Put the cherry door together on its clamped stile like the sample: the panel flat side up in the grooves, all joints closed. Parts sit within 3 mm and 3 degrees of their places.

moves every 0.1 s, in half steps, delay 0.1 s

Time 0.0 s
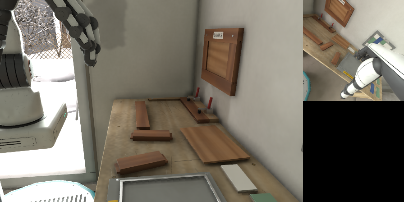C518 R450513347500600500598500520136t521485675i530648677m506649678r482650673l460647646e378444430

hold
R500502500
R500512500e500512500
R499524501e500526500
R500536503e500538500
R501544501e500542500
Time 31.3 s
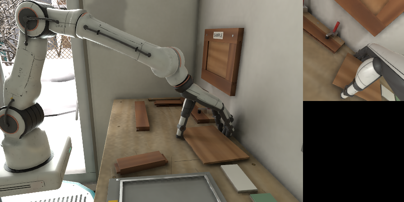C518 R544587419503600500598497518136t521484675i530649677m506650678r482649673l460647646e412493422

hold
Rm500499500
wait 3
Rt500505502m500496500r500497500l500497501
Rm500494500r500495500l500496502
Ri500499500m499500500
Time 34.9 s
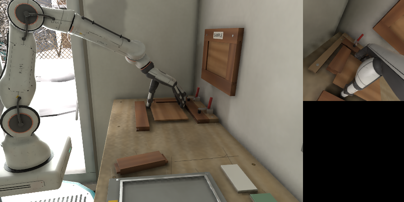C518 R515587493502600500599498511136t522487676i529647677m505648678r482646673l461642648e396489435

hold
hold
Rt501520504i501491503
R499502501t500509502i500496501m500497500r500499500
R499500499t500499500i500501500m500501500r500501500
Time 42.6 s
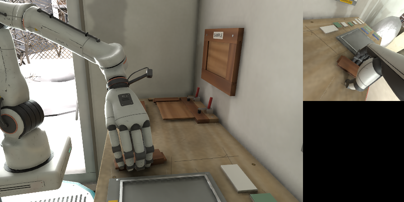C518 R489586382506600502534500406074t521519676i530614678m505614678r482615673l461617655e373487428

Rt500503500i500497500m500498500r500497500l500497500
Rt500509500i500492500m500492500r500492500l500491500
Rt500512500i500488500m500488500r500488500l500488500
Rt500511500i500488500m500488500r500488500l500488500
Rt500510500i500488500m500488500r500488500l500488500
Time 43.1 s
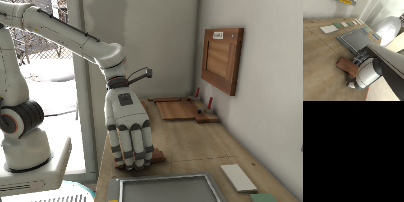C518 R490586382506600502534500406058t522527677i530606678m505606678r482606673l461608655e373487428

Rt500509500i500489500m500489500r500494500l500495500
Rt500504499i500498500m500501500r500499500l500498500
Rt501520495i500494497m500500498r500498499
Rt503534490i499487495m501496497r500496499
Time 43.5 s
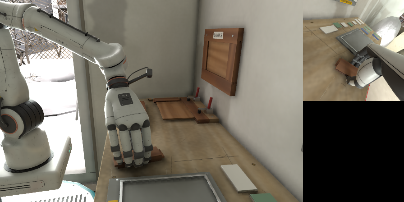C518 R490586382506600502534500406046t522530677i530598679m505598679r482597673l461599655e373487428

Rt503535489i499482495m501492497
R500494500t502534490i499478495m501488497l500499500
R500472500m500488497l500498500
R504450507t501534490r501495499
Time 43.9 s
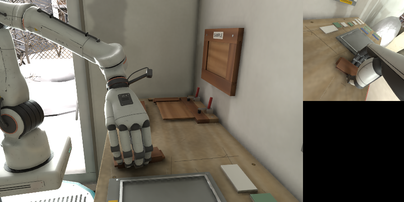C518 R489586382506600502534500406044t523535676i530600678m506599677r482598673l461599655e373487428

R520448531501504499500
R537464556500506500500
R550482573500506500500
R557496581501506501500
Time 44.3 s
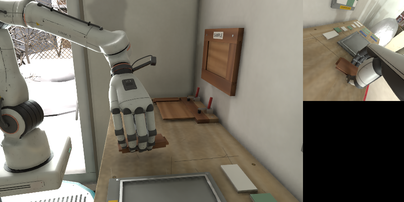C518 R494576388507600502532499405043t523534676i529600678m505599678r483597673l461597655e374487427

R560502584501508501500
R558502585501508501500
R558502585501506499500t500535490m501490497r500495499
R559502586501506499500
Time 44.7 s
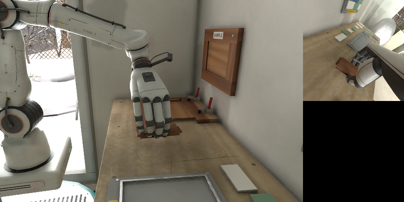C518 R506575406506600501526499403043t523534676i529600678m505599678r483597673l461597655e388488427

R558502585503508500500
R557502584503508500500
R557502584503506500500
R554502578501506499500
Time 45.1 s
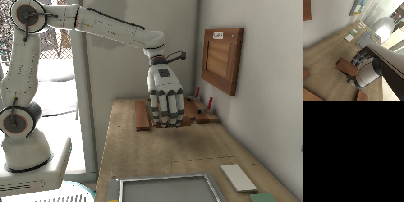C518 R519576424506600500520499402043t523534676i529599678m506599678r482597673l461597655e404491432

R538512554
R520524531503502497500t499535489
R507516510
R501504501
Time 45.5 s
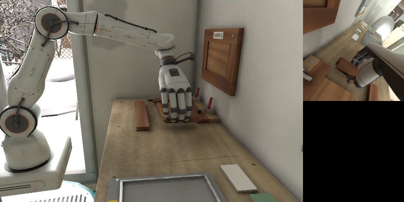C518 R528579437506600500516499401043t522534676i529599678m506599678r482597673l461597655e416496438

hold
hold
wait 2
R497496497
hold
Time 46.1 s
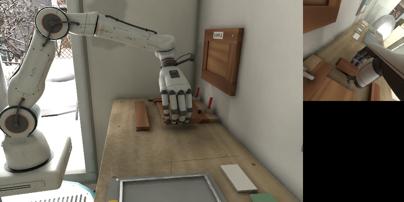C518 R528580438507600501516500401043t522534676i529599678m506599678r482597673l461597655e416496438

hold
hold
R500508500
R503516503
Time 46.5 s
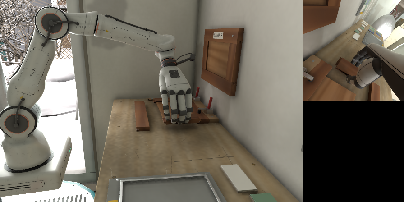C518 R528580437507600501516500401043t522534676i529599678m506599678r482597673l461597655e416496438

R503520503
R501518501
R499518501
R499514501
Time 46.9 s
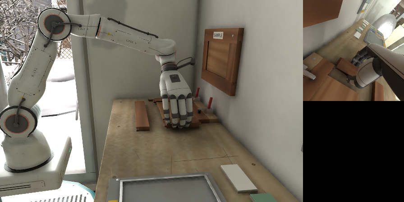C518 R529585438507600501516500401043t522534676i529599678m506599678r482597673l461597655e417496439

R503506500
R507502499
R507502499
R506502500
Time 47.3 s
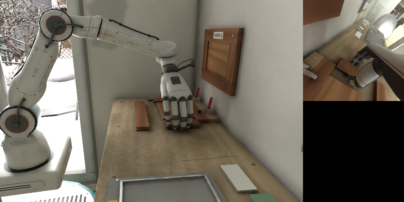C518 R530586438507600501516500401043t522534676i529599678m506599678r482597673l461597655e419497439

hold
R501500499
hold
hold
Rt499526493i500484497m500492498r501496499
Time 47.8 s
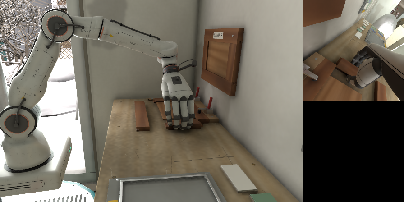C518 R531586438507600501516500401044t522534676i529599678m506599678r482597673l461597655e419498439

R499498499t500509498i500495499m500497499r500499500
R500496497506502503500t500499500i500501500m500501500r500501500l500501500
R502494496511502506500t500499500i500501500r500501500l500502500
R505490493519504509500t500499500i500502500m500502500r500502500l500503500
R506488492526504511500t500499500i500502500m500502500r500503500l500503500
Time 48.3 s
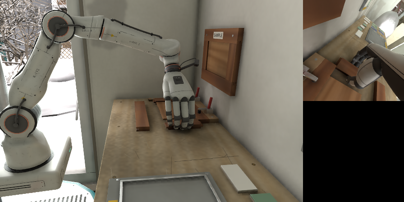C518 R531586438504600506515506401048t522531677i530601678m506600678r482599673l461598655e420498439

R504490499525504510500t500495500i500505500m500505500r500507500l500507500
R501490513518504508500t500496500i500504500l500509500
R497492527508502503500i500502500
R496496534503500500500
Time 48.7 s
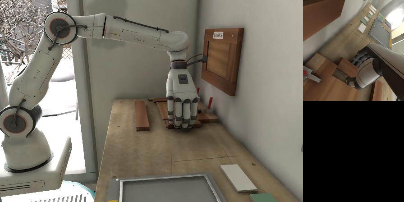C518 R532583440497598522511522403057t522527677i530606678m505605678r482605673l461607655e424499436

R494500535t500501500
R496500531
R496498522
R496498517
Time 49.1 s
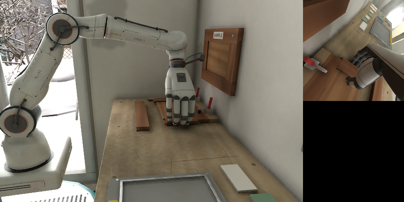C518 R531584447498598522511522403056t522528677i530606678m506605678r482606673l461609655e424500438

R497498508
hold
hold
R499498501
hold
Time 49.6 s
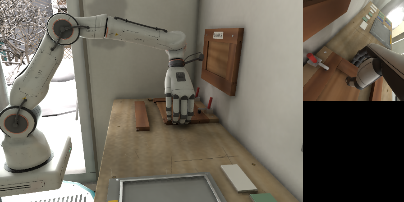C518 R531583449498598522511522403056t522528677i530606678m506606678r482606673l461609655e424500439

Ri500499500
Rm500499500
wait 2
R499498493t500494500i500505499m500505499r500506500l500506500
R499492487t500489500i500512499m501512499r500511500l500511500
R495472494490504498500t500484500i500516500m500517500r500515500l500515500
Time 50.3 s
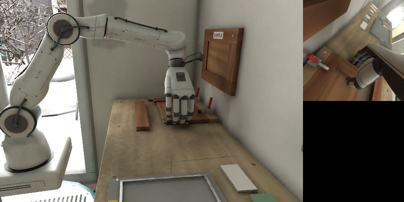C518 R531583449498598522511522403062t522525677i530608678m506608677r482610673l460613655e424500439

R486454505482512498500t500485500i500514500m500514500r500514499l501510500
R464460519482530498500
R442478525486550499500i500503500m500503500r500504500
R429488529489562499500l500501500
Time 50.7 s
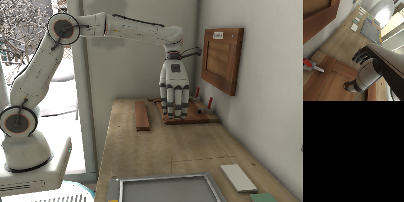C518 R525576450502599511495512401095t522508677i530625678m506625677r482625672l461625655e423500441

R425494530492568500500
R420498534493572501500l500502500
R420498534494572503500l500502499
R418498534496574504500
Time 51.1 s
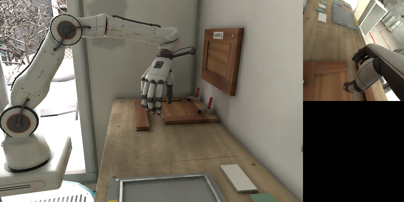C518 R510575457507600502446506416096t522507677i530625678m506625678r482626673l461627655e423501445

R416498533496574504500
R421498531495570507500
R429500529495564507500
R451512520497546506500
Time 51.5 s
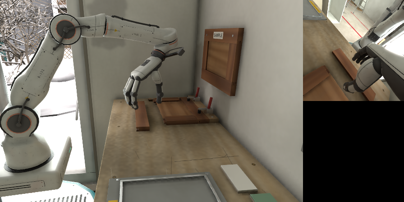C518 R493574463505600495411502455096t522507677i530625678m506625678r482626673l462623656e422500445

R468522510501526504500
R484518503501512504500
hold
R499500499
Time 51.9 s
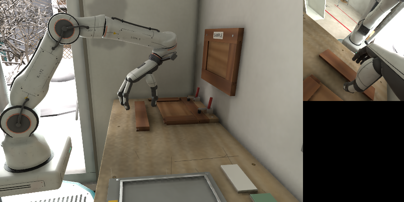C518 R487577466502600493404500472096t522507677i530625678m506625678r482626673l462623656e421500444

hold
R499500499t500503500i500497500m500497500r500498500l499503499
R500510500t500509500i500491500m500492500r500492500l499497499
R500522500t500512500i500487500m500488500r500488500l499494499
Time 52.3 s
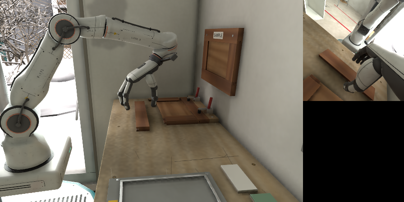C518 R487578466502600493404500472093t522509677i530623678m506623678r482625673l462623656e422500445

R499528499t500512500i500488500m500488500r500488500l499493499
R499528499t500511500i500488500m500488500r500488500l499491499
R499522499t500510500i500488500m500488500r500488500l500489500
R497514500501500499500t499509500i500488500m500488500r500488500l500489500
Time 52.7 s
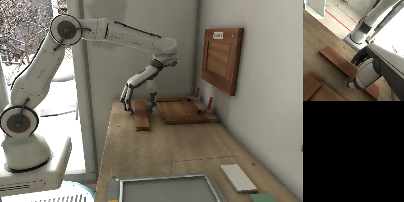C518 R487584466501600493404499472061t522524677i530606678m506607678r482608673l461612655e423501445

R499506499t499509500i500488500m500488500r500487500l500488500
Rt500504500i500502500m500494500r500494500l500489500
Rt501511498i500494498m500501499l500496500
R499500499t502525494i500487496m500499498
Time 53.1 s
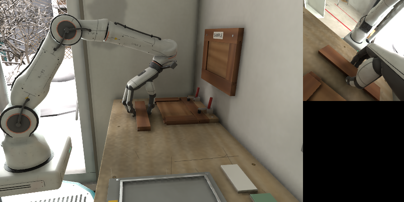C518 R487586466502600493404500472048t521529677i530601678m506596678r482595673l461597655e423501445

Rt503535490i499479495m500494497l500502500
Rt503532491m500492498
Rt503534490i499475494m500489497r500496500l500497500
R499494499
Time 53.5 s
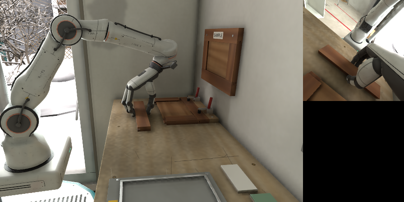C518 R487586466502600493404500472044t521534676i530601678m506598677r482596673l461598655e423501445

R499472499500498500500
R499448499500492500500r501494498
R500446503500474500500
R503462506500452500500
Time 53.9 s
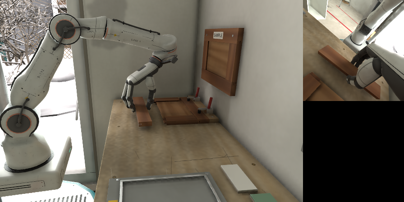C518 R487579466502600493406500467044t521533676i530600678m505597677r482593673l461595655e422500445

R504480507500434500500
R504492507499426499500
R504498507499422499500
R504500507499420499500
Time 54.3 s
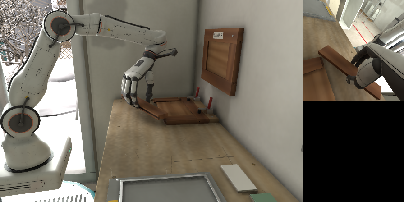C518 R489575468505600496434500425044t521533676i530600678m505596677r483593673l461595655e416498447

R504498507499422499500
R504496507499422499500
R505498506500424500500
R505498506500424500500
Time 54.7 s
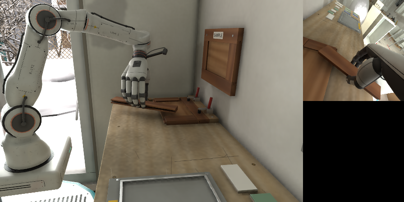C518 R490576470506600499487500401044t521533676i530600678m505596677r483593673l461595655e405493444

R504498507500426497500
R504498507500430497500
R504498507501432499500
R505498506501432499500
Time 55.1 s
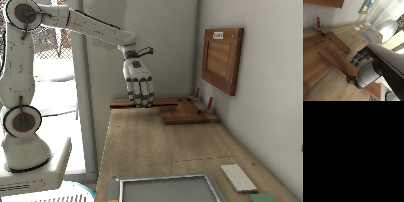C518 R492576472506600502541500409044t521533676i530600678m505596677r483593673l461595655e392489436

R504496504501434499500
R504496504501436499500
R505498506501436499500
R505498506503438497500t504536489r500497499
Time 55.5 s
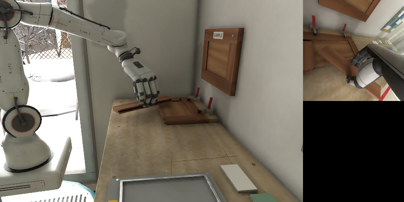C518 R493576473503600505580500440044t521533676i530600678m505596677r483593673l461595655e381487427

R504498504503442497500
R503498503501448499500
R506498503501456499500
R506496503503462497500
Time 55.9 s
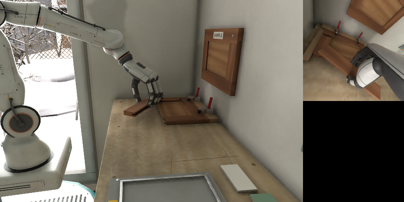C518 R494576475501600506598501478044t522533676i530600678m505597677r482593673l461595655e373488422

R503498503503466500500
R501498501503468500500
R504498502501470499500
R504500502501472499500
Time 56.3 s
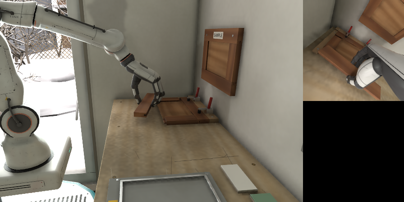C518 R494576475499600506600501504044t522533676i530600678m505597677r482593673l461595655e371488422

R504510502501478499500
R501520501501482499500
R500516500503490500500
hold
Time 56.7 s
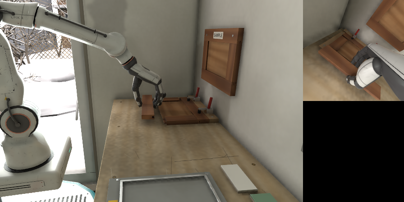C518 R495580476498600506598500521044t522533676i530600678m505597677r482593673l461595655e372488423

hold
R500506500500496500500
R499514501500490500500
R499518501500492500500
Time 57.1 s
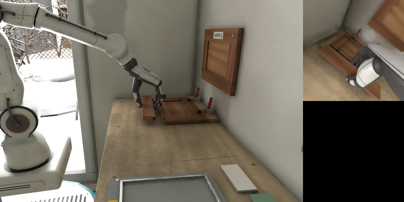C518 R495581476498600507597500524044t522533676i530600678m505597677r482593673l461595655e372488423

R500518500501494499500
R500518500
R500514500
R501508504
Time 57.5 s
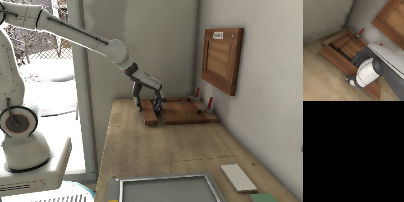C518 R495585476498600507596500527044t522533676i530600678m505597677r482593673l461595655e374487424

R501502507
hold
hold
hold
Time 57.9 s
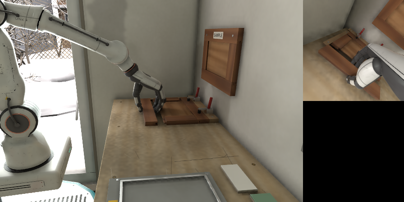C518 R495586478498600507596500527044t522533676i530600678m505597677r482593673l461595655e375487424

Rt501518496i500487497m501495499r500498500
R497498500t500499500i500499500m500499500r500499500
R497496500499500496500i500501500m500501500r500501500l500501500
R496496501499500490500t500499500i500502500m500502500r500502500l500502500
R494492503499500482500t500499500i500502500m500503500r500503500l500503500
R493490504500502479500t500498500i500502500m500503500r500503500l500504500
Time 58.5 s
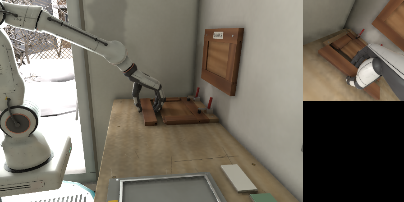C518 R495585478502600507596497527049t522530677i530602679m506598678r482594673l461596655e373487424

R493490504500502479500t500496500i500504500m500505500r500510500l500510500
R496492504501500480500t500497500i500503500m500505500r500510500l500511500
R505494506499500484500t500499500
R518498508499500490500t500501500i500499499
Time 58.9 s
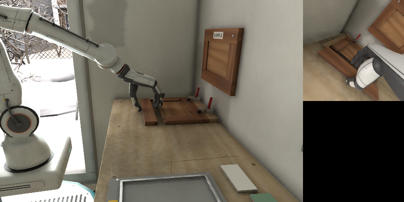C518 R495583479518598506595481527057t522527677i530606679m506604678r482604673l461606655e366488420

R529500509
R535500506t500502500
R534498504t500503500
R527498503
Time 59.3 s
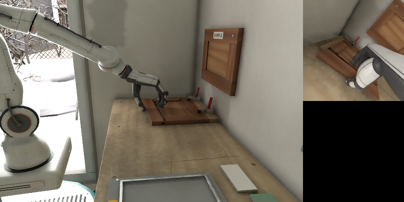C518 R501583481522597506594478527057t521526677i530605678m506605678r482606673l461609655e371488422

R523498501
R518498499
hold
Rt499506499
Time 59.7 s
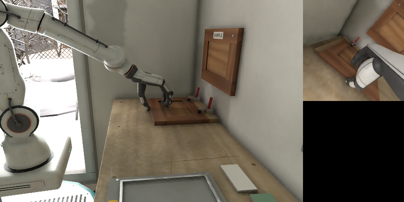C518 R505583481521598506594478527059t522524677i530605678m506605678r482606673l461609655e375487424

Rt499508499
hold
R501496499t498504499i500505500m500505500r500504500l500504500
R490486498t498498499i500510500m500510500r500510500l500509500
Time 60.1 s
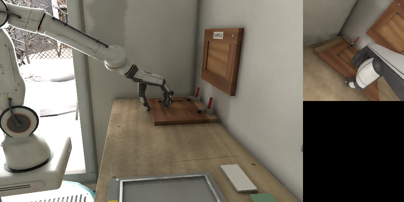C518 R505583481521598506594478527060t522524677i530605678m506605678r482606673l461609655e375487424

R478472496t498491499i500515500m500514500r500514500l501510500
R471454494500500503500t499487500i500512500m500512500r500512500l501509500
R466442496498500507500t501490500
R461440495496500514500
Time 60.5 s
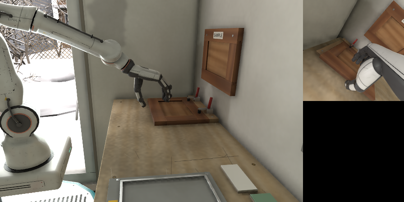C518 R501576481521598506594479526086t520513676i530621678m505621678r482621673l461622655e370488422

R455444495495500518500l500503500
R452446498495498521500l499503500
R452450498495498521500
R461460495495500518500
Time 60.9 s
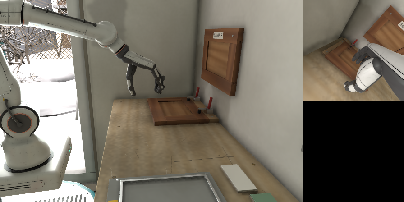C518 R491564480508600503596491527090t521511676i530622678m505622678r482623673l461626655e363489418

R472470496495500515500
R485482498
R494494500
hold
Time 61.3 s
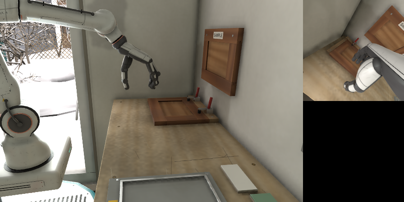C518 R485559479501600500596499527090t521511676i530622678m505622678r482623673l461626655e362489417

hold
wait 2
R501500499
hold
hold
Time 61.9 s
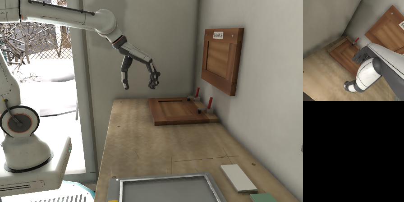C518 R485559479500600500596500527090t521511676i530622678m505622678r482623673l461626655e363489417

hold
R515504489500516503500t500508500i500493500m500494500r500495500l500495500
R531510477498534504500t500513500i500488500m500489500r500489500l500489500
R541516471500546506500t500513500i500487500m500488500r500488500l500490499
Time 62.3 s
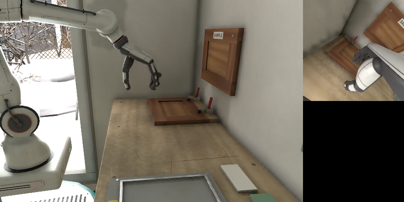C518 R487560478499600500598501519082t521515676i530617678m505619678r482619673l461622656e364489418

R546516467500550506500t500504500i500495500m500494500r500493500l500494499
R554518462498558507500t500507500i500496500r500495500l500495500
R560518456500564508500t500499500i500499500m500498500l500497500
R565522452501570507500t500503500i500497500m500495500r500496500l500496500
